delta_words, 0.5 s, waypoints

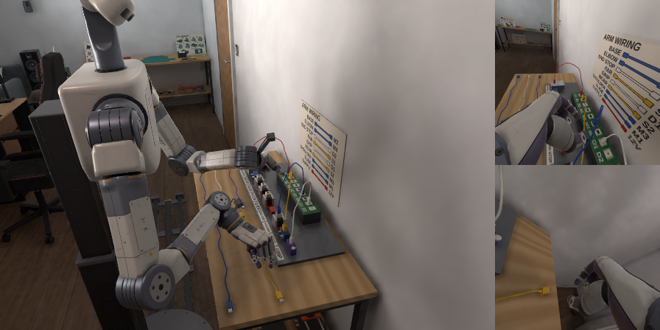R 24 720 707, 19 92 -34, 90 -30 -31, 11, tips 15 28 125, 15 65 125, 6 43 74, -10 40 66, -21 39 60. L 99 610 1072, 69 71 16, 22 0 -98, 13, tips 15 -27 124, 15 -66 125, 6 -44 74, -10 -40 66, -22 -39 59. Base. Camera 850, -2 48 88, 100 4 0

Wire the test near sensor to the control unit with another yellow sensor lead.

R right 8 down 15 near 3 tipnear 5 ccw 4 tipleft 4 close 1t500500500i500500500m500501500r499500500l500500500 L left 68 up 40 near 21 tipaway 7 cw 10 tipleft 12 open 1t500500500i500500500m500500500r500500500l500500500 B500500500
